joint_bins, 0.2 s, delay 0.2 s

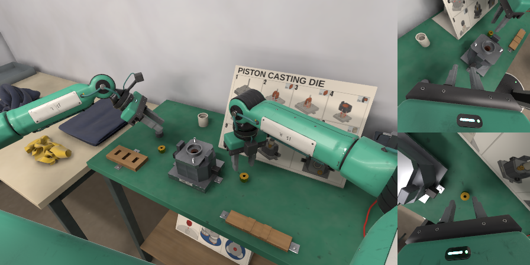R joints 78 29 -83 90 -100 90 23, 626 -104 73, 1 3 -100, 62 -78 -1, 42. L joints 68 51 -66 97 -82 61 -33, 659 185 150, 23 -64 -73, -94 -34 0, 30. Torso joints 641. Base. Camera 89 -202 622, 73 32 -61, 34 -94 -9

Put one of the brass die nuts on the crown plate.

128 128 128 128 128 128 128 98 128 128 128 128 128 128 128 69 128 128 128 128
